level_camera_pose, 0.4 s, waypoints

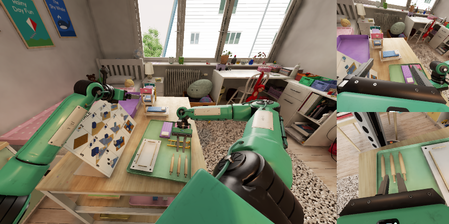R 68 526 410, -11 71 -70, -99 0 16, 22. L -217 261 560, 35 47 81, 92 0 -39, 110. Base. Head -45 34. Camera 581, 0 55 83, 100 0 0
R517631352489571430401500516022 L446565390535547581592500461110 B500500500 E500500

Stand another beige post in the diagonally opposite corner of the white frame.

R517640350488571430401500516022
